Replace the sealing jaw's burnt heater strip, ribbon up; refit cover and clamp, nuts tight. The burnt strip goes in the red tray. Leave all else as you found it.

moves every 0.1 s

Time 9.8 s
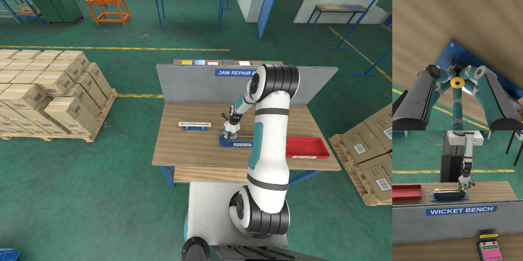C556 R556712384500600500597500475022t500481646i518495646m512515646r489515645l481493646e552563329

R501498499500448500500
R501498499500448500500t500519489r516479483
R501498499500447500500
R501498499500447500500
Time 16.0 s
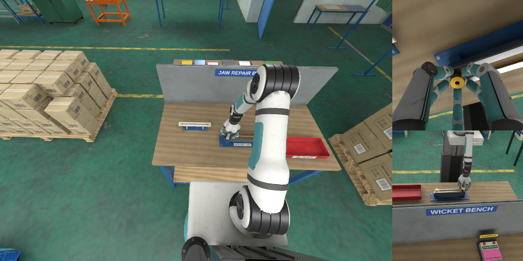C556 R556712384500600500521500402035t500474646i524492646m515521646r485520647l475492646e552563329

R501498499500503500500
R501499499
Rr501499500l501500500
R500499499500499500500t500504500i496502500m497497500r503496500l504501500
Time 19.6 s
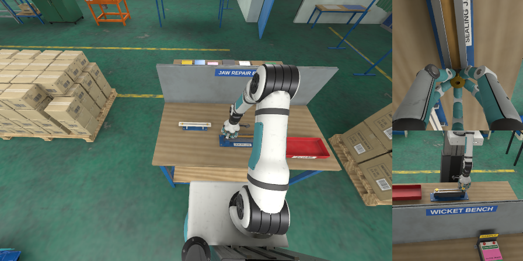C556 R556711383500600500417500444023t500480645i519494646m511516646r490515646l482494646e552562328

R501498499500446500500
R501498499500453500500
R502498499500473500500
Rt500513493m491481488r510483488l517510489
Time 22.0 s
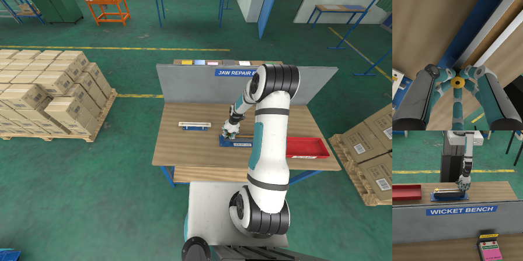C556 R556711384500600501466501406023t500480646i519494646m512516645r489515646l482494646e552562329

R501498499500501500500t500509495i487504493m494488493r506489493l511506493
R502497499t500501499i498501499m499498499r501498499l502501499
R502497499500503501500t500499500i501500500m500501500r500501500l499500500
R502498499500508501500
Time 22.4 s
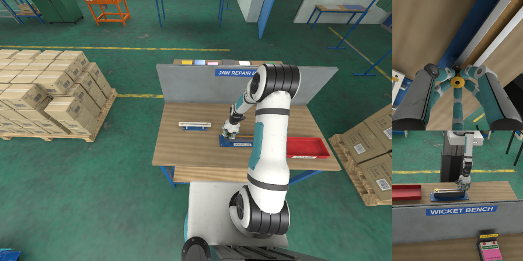C556 R556711383500600500463500407027t500478646i520493646m512517646r489517647l480493646e552562328

R501498499500525500500i501500500m501500500r500500499
R501498499500543500500t500499499m501500499r499500499l500500499
R501499499500552500500t500497499i502499499m502502499r498500499l498499499
R501499499500554500500t500498500i502499499m501502500
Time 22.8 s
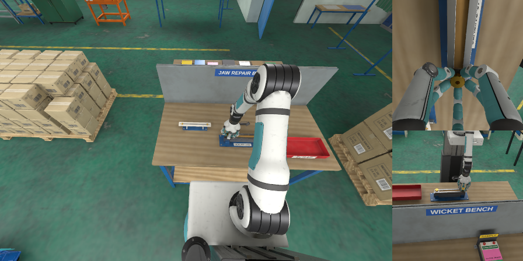C556 R556711384500600500416500446030t500476645i521493646m514518645r487518646l478493646e552562328

R501499499500554500500l499498500
R500499499500554500500l500499500
R500500499500555500500
R501500499500555500500i500500501
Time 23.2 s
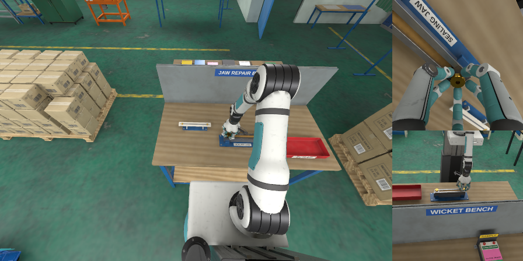C556 R556711384500600500403500523031t500476646i523492645m514519646r487519646l478492645e552562328

R501499499500554501500t500499501i501500501m501501501r499502501l499500501
R501499499500554501500i502500501r498502501l498500501
R501499499500554500500t500499501
R500499499500554500500t500499500m501501500
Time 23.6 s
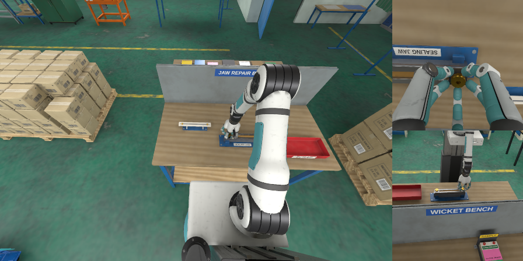C556 R556711384500600500448500585034t500475647i524492646m515520647r485520647l476492646e552562329

R500499499500554500500l499500500
R501499499500555500500
R501499499500555500500
R501499499500554501500
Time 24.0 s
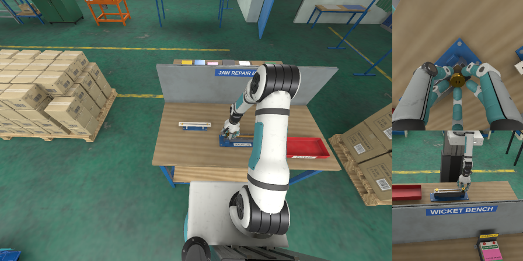C556 R556711384500600500525500597035t500474646i524492646m515521646r485520647l476492646e552562329

R500499499500554501500
R501499499500554500500
R501499499500554500500
R501499499500554500500
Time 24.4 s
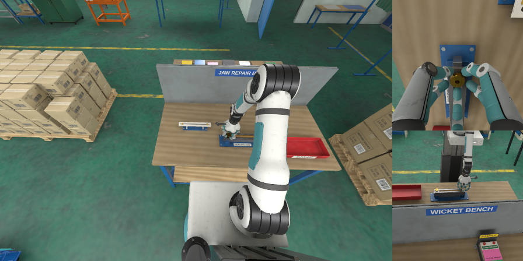C556 R556711384500600500587500550035t500474646i524492646m515521646r485520647l476492646e552562329

R500499499500554500500
R500499499500554500500
R501500499500555500500
R501500499500555500500
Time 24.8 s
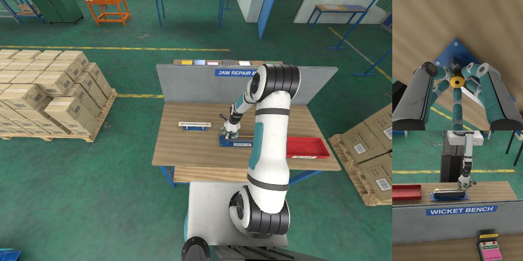C556 R556711384500600500596500473035t500474646i524492646m515521646r485520647l476492646e552562329

R501499499500554500500
R500498499500554500500
R500499498500554500500
R501499498500554500500
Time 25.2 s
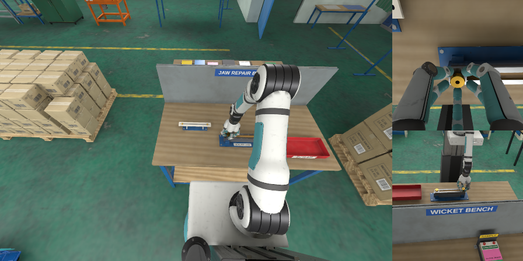C556 R556711384500600500548500412035t500474646i524492646m515521646r485520647l476492646e552562329

R501499499500544500500
R501499500500524500500
hold
hold
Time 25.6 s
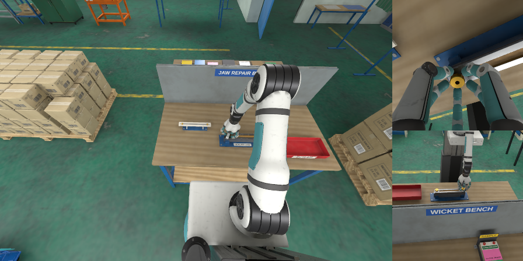C556 R556711384500600500519500402035t500474646i524492646m515521646r485520647l476492646e552562329

hold
hold
R500500498
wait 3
R501499499501499500500t500502500i497501500m498498500r502497500l502501500
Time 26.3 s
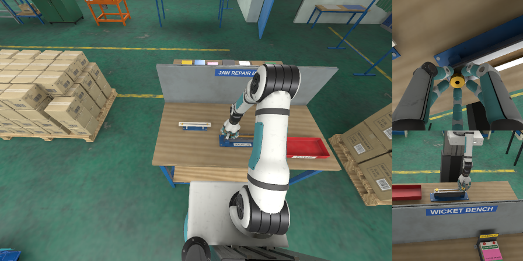C556 R556711384500600500519500402035t500474646i524492646m515521646r485520647l476492646e552562329

R501499499501498500500t500504500i496501500m497496500r503496500l504501500
R501499499500498500500t500504500i495501500r503496500
R500499499500497500500t500504500i495501500m497496500r504496500l504501500
R500499499500492500500t500504500i495501500m497496500r501499499l504501500
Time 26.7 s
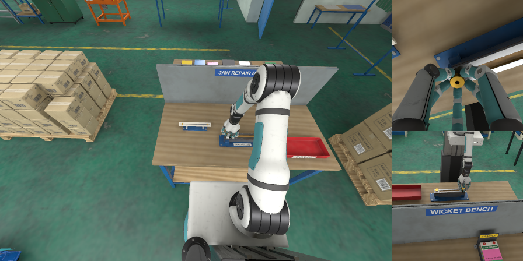C556 R556711384500600500522500403027t500478646i520493647m513517647r487517647l479493646e552562329

R501499499500484500500t500501500i499500500m499499500r502498499l501500500
R501500499500469500500t500506497i491503495m495493496r506491495l508503496
R500500499500455500500t500512493i483506489m491486490r512484489l516506490
R500499499500449500500t500516491i478507486m488482486r514480485l521508486
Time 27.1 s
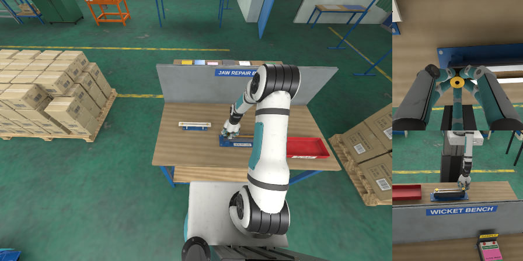C556 R556711384500600500561500420024t500479646i519494646m511516646r488516647l481493646e552562329

R500499499500447500500m489482487r513481486l520507487
R500498499500447500500t500514492i480507488m489483488l519507488
R500498499500447500500
R500498499500446500500
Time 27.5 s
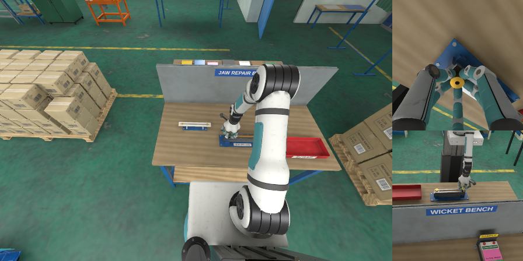C556 R556711384500600500599500485023t500480646i518494646m510515646r489516646l481494645e552562329

R501498498500446500500
R501498498500447500500
R501498498500447500500
R501498498500446501500m490483488r511480487
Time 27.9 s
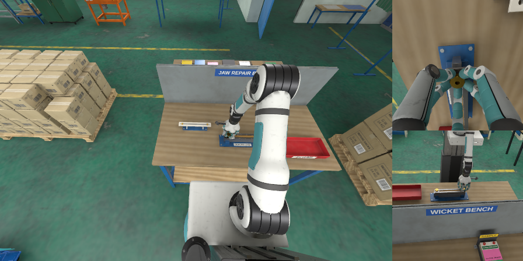C556 R556711384500600500580500560023t500480646i518494646m510515646r489516646l481494645e552562328

R501498498500446501500
R501498498500447500500
R501498498500447500500
R501498498500447500500
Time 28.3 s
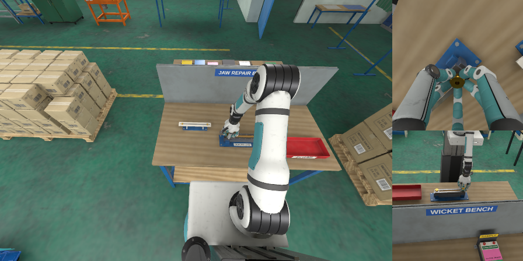C556 R556711383500600500515500599023t500480646i518494646m510515646r489516646l481494645e552562328

R501498499500447500500
R501498499500446500500
R501498499500446500500
R501498499500447500500
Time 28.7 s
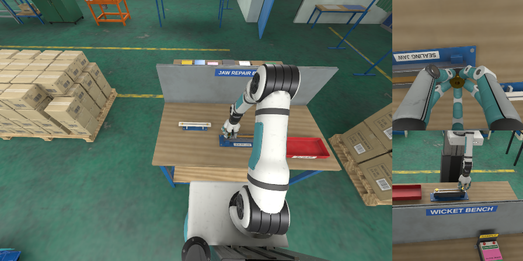C556 R556711384500600500440500580023t500480646i518494646m510515646r489516646l481494645e552562328

R501498499500447500500
R501498499501447500500
R501498499501446500500
R501498499500446500500
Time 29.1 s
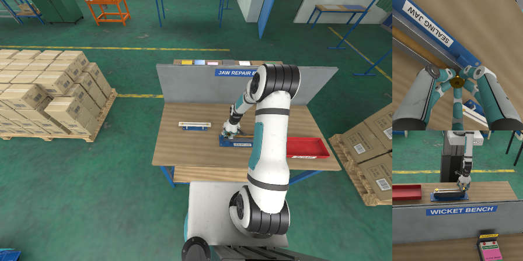C556 R556711384500600500401500515023t500480646i518494646m510515646r489516646l481494645e552562328

R501498499500447500500
R501498499500447500500i481508487m491482488r510480487l519506488
R501498499500447500500
R501498499500446500500
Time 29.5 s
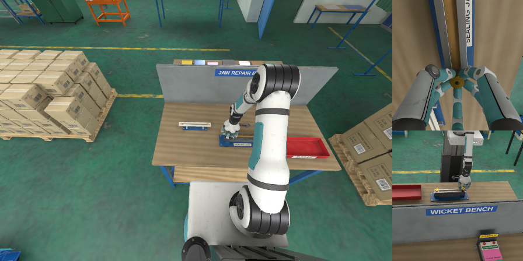C556 R556711383500600500419500441023t500480646i518494646m510515646r488516646l481493645e552562328

R501498500500446500500
R501498500500456500500
R501498499501477500500
hold
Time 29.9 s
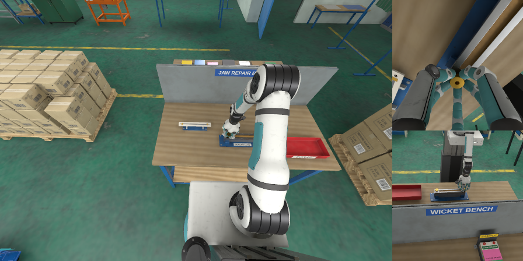C556 R556711383500600500466500406023t500480646i518494646m510515646r488516646l481493645e552562328

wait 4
R500498500
hold
hold
R501497500500501500500t500508496i489504494m495490494r506488494l511504494
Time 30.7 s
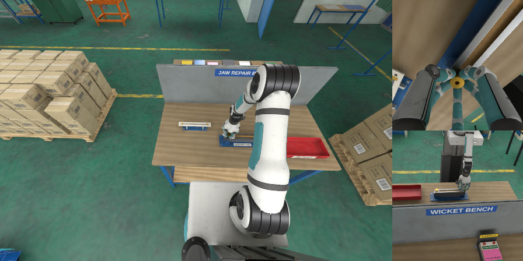C556 R556711384500600500466500406023t500480646i518494646m510515646r488516646l481493645e552562329

R501497500500502500500t500501500i499500500m499499500r501499500l501500500
R500498500500503500500t500499500i501500500m500501500r500501500l499500500
R500498499500507500500
R501499499500525500500t500499499i500500499m500500499r499500499
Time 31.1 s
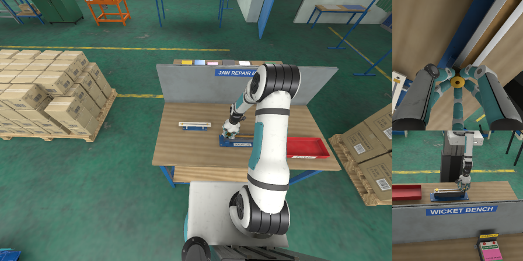C556 R556711384500600500457500410027t500478646i520493646m512517646r488518647l480493646e552562328

R501499499500543500500i500500499m500500499l499499499
R501499499500552500500t500497500i502500499m501502499r498501499l497498500
R500499499500554500500t500498500i502500499m501502499
R500499499500555500500i502500500l499499500
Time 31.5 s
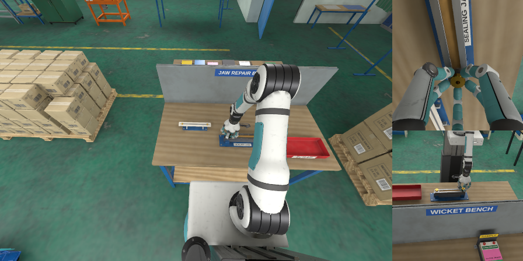C556 R556710384500600500407500464031t500476646i522493645m513519645r486519646l477492646e552562328

R500499499500555500500m501501500r499501500
R501499498500554500500t500499501i502499501l500500501
R501499498500554500500m501501501r499501501l499500501
R501499499500554500500m501501501
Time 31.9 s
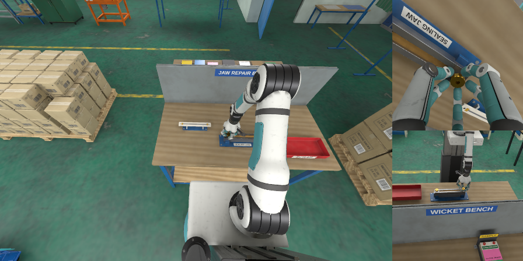C556 R556710384500600500409500542033t500475647i523492646m514520646r485520647l477492647e552562328

R501500499500554500500t500499500m501501501l499500500
R501500499500554500500
R501499499500555500500i501500500l499500500
R500499499501555500500
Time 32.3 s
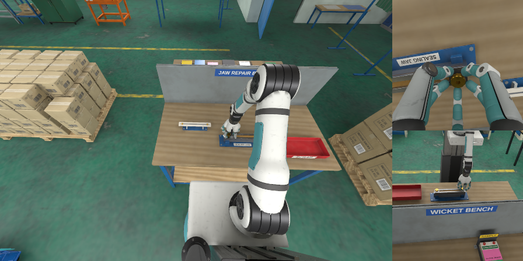C556 R556711384500600500467500594035t500474646i524492646m515521646r485521647l476492647e552562328

R500499499501554500500
R501499499500554501500
R501499499500554501500
R501499499500554500500
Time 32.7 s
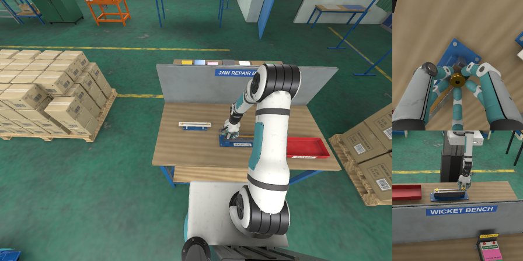C556 R556711384500600500544500590035t500474646i524492646m515521646r485521647l476492647e552562328

R500499499500554500500
R500499499500555500500
R501499499500555500500
R501499499500554500500
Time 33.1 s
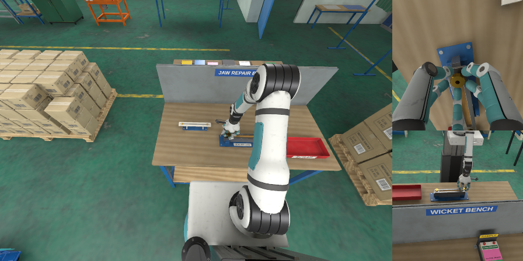C556 R556710384500600500595500531035t500474646i524492646m515521646r485521647l476492647e552562328

R501499499500554500500
R501499499500554500500
R501499499501554500500
R500499499501554500500
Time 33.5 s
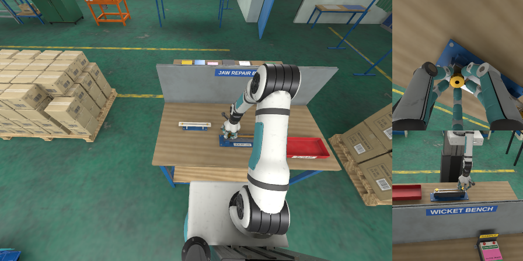C556 R556710384500600500589500454035t500474646i524492646m515521646r485521647l476492647e552562328

R500499499500555500500
R500499499500555500500
R501500499500554500500
R501499499500544500500
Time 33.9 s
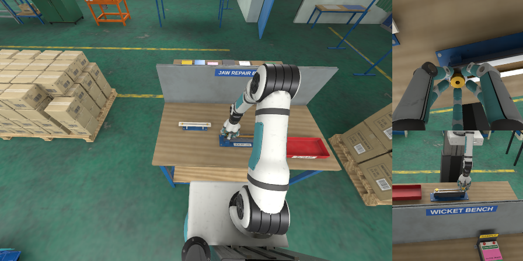C556 R556711384500600500530500405035t500474646i524492646m515521646r485521647l476492647e552562328

R501499499500523500500
R501499499500507500500
hold
hold
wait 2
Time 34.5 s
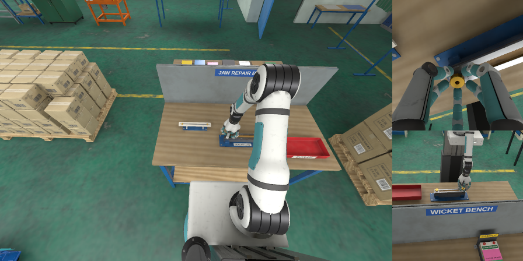C556 R556711384500600500518500402035t500474646i524492646m515521646r485521647l476492647e552562328

R500500499
hold
hold
hold
R501499498501499500500t500503500i498501500m499498500r502497499l503501500
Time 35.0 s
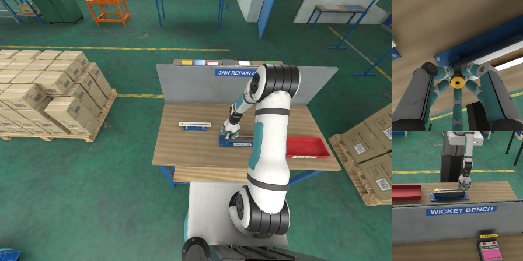C556 R556711384500600500519500402035t500474646i524492646m515521646r485521647l476492647e552562329

R501499498501498500500t500505500i496501500m498496500r503495499l505502500
R501499499500498500500m497496500r503495500
R501499500500497500500t500505500i496501500m497496500r503496500l505502500
R500500499500492500500t500505500i496501500m497496500r500501500l501500500
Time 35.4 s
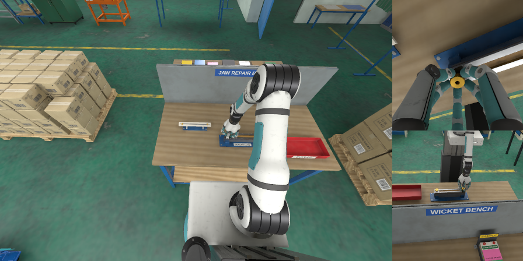C556 R556711384500600500523500403026t500479647i521493647m512517647r487517647l480493647e552562328

R500500499500484500500t500499500i496502500m500499500r500500499
R501500499500469500500t500504498i495502498m497495497r505494497l507502497
R501500499500455500500t500510495i487504493m492488492r511486492l515505492
R501499499500448500500t500515491i481505488m488482487r515481487l521508487
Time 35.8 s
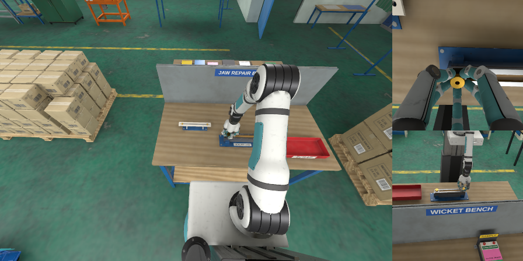C556 R556711384500600500568500426024t500480647i519494646m511516646r487516647l481493646e552562329

R501499499500447500500t500516491i480506487m487481486r515481486l522509486
R501498499500447500500m487482487l521508487
R501498499500446500500
R501498499500446500500
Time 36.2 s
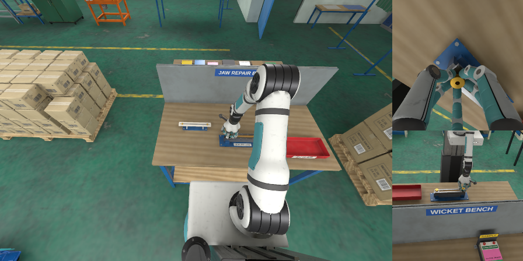C556 R556711384500600500600500496023t500481646i518493646m511515646r487516646l482494646e552562328

R501498499500447500500
R501498499500447500500
R501498499500446501500
R501498499500446501500
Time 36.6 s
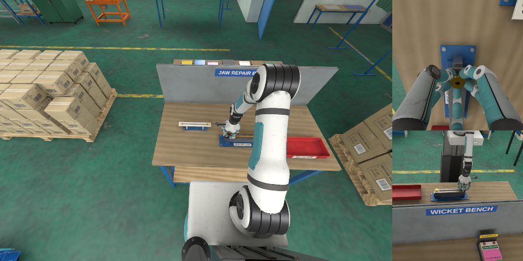C556 R556711384500600500574500567023t500481646i518493646m511515646r487515646l482494646e552562328

R501498499500447500500
R501498499500447500500
R501498499500446500500
R501498499500446500500
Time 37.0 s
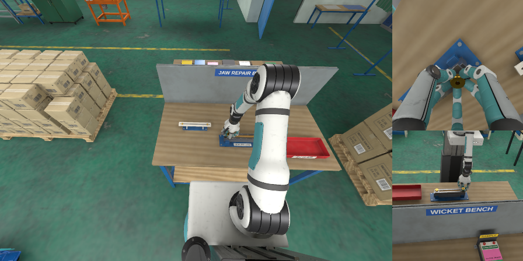C556 R556711384500600500505500600023t500481646i518493646m511515646r488515646l482494646e552562328

R501498499500446500500i481508488m486483487r516482487l520506488
R501498499500447500500
R501498499500447500500
R501498499500446500500
